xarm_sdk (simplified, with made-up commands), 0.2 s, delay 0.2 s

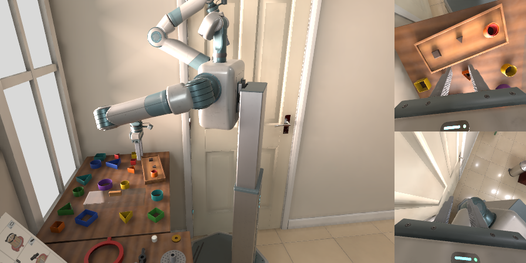R 108 -314 736, -32 -27 -91, -63 77 0, 41. L 551 -4 95, -1 1 -100, -36 93 1, 49. Base. Camera -245 1166 807, 31 -87 -38, -94 -33 -2
right.set_servo_cartesian([107.8, -314.4, 735.6, -179.8, -24.5, -140.7])
right.set_gripper_position(275)
left.set_servo_cartesian([550.5, -4.0, 94.8, 179.4, -0.4, -158.8])
left.set_gripper_position(324)
base.move(0.0, 0.0, 0.0)

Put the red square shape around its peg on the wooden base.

right.set_servo_cartesian([107.6, -315.0, 735.4, -179.8, -24.4, -140.7])
left.set_servo_cartesian([632.5, -46.7, 73.7, 180.1, 0.0, -155.9])
base.move(0.1, 0.1, 0.0)
